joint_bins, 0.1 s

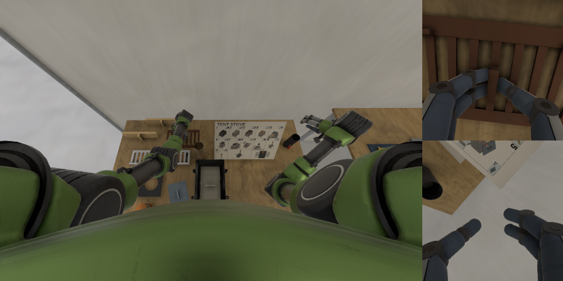R joints 46 8 118 0 -103 -92, 473 -499 336, 66 25 -71, 36 73 58, 29, tips 0 -24 145, 12 23 147, -12 22 146. L joints -8 23 48 -35 -85 -76, 542 212 24, -12 -6 -99, -2 100 -6, 6, tips 0 12 145, 12 -11 147, -12 -11 147. Torso joints 638. Base. Head 0 66. Camera 94 -1 970, 41 0 -91, 0 -100 0

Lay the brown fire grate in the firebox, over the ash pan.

128 128 128 128 128 128 60 128 128 128 128 128 128 128 128 128 128 125 136 128 123 125 0 128 128 128 128 128 128 128 128 128 128 128 128 128 128 128
